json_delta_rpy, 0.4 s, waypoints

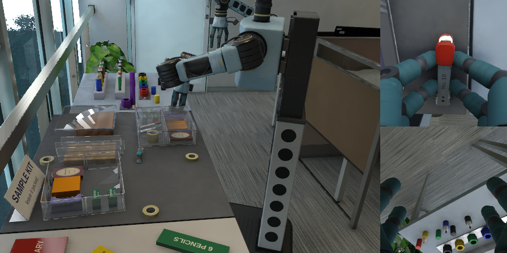R 271 -389 1061, 0 0 -100, 17 98 0, 90, tips 19 -53 131, 19 53 131, -19 53 131, -19 -53 131. L 384 -41 827, 17 14 -98, 35 -93 -7, 10, tips 19 14 130, 19 -12 131, -19 -13 131, -19 13 131. Base. Camera -32 1424 1451, 21 -88 -42, -97 -25 4

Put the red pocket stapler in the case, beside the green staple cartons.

{"right": {"position": {"x": -0.1, "y": 0.6, "z": 0.2}, "thumb": {"thumb_x": 0.0, "thumb_y": -0.2, "thumb_z": 0.0}, "middle": {"middle_x": 0.0, "middle_y": -0.1, "middle_z": 0.1}, "ring": {"ring_x": 0.0, "ring_y": -0.7, "ring_z": -0.1}}, "left": {"position": {"x": 0.1, "y": 0.7, "z": 50.0}, "rotation": {"roll": 0.0, "pitch": 0.0, "yaw": 0.2}, "grip": 0.00, "thumb": {"thumb_x": 0.0, "thumb_y": -8.8, "thumb_z": -3.1}, "index": {"index_x": 0.0, "index_y": 14.6, "index_z": -6.3}, "middle": {"middle_x": 0.0, "middle_y": 14.6, "middle_z": -6.2}, "ring": {"ring_x": 0.0, "ring_y": -14.7, "ring_z": -6.3}}, "base": {"forward": -0.2, "left": -0.1, "turn_left": 0.0}}
